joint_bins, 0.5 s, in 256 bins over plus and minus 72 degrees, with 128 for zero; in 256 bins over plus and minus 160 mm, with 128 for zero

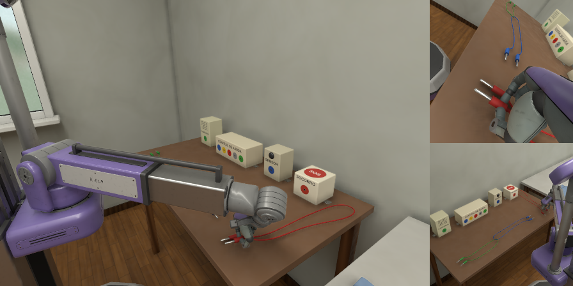R joints 42 86 185 29 -110 -119, 525 -330 20, -9 1 -100, 13 99 0, 0, tips 18 36 104, 19 58 104, 7 32 75, -8 28 68, -17 30 59. Torso joints 543. Base. Camera 243 -829 549, 37 86 -34, 91 -41 -5

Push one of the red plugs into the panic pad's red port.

130 129 115 132 134 127 0 128 128 128 128 128 128 128 129 125 128 128 125 127 129 126 128 128 128 128
